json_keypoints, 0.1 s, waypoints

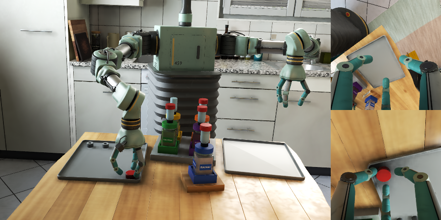R 605 -304 28, 1 -1 -100, -82 -57 0, 47, tips 0 -31 146, 27 15 146, -27 16 147. L 440 333 210, 0 0 -100, 27 96 0, 69, tips 0 43 147, 37 -21 146, -37 -21 146. Base. Camera 1587 -380 525, -94 18 -28, 18 98 4
{"right": {"points": [604.6, -303.2, 148.4, 632.6, -285.1, 28.4, 577.9, -323.1, 28.4], "thumb": [0.0, -31.5, 146.5], "index": [26.7, 15.2, 146.4], "middle": [-27.2, 16.0, 146.8]}, "left": {"points": [439.9, 332.6, 329.7, 452.3, 375.7, 209.8, 428.5, 289.7, 209.6], "thumb": [0.0, 42.9, 146.6], "index": [36.8, -21.2, 146.4], "middle": [-36.9, -20.9, 146.3]}, "base": [0.0, 0.0, 0.000]}

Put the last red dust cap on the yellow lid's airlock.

{"right": {"points": [603.8, -304.9, 144.3, 631.8, -286.5, 24.4, 577.4, -323.3, 24.1], "thumb": [0.0, -31.0, 146.6], "index": [27.0, 15.3, 146.5], "middle": [-27.1, 16.0, 146.8]}, "left": {"points": [440.4, 332.2, 329.6, 452.2, 376.1, 209.8, 428.9, 289.1, 209.5], "thumb": [0.0, 42.9, 146.7], "index": [37.4, -21.9, 146.2], "middle": [-36.6, -20.6, 146.0]}, "base": [-0.7, -0.1, 0.000]}
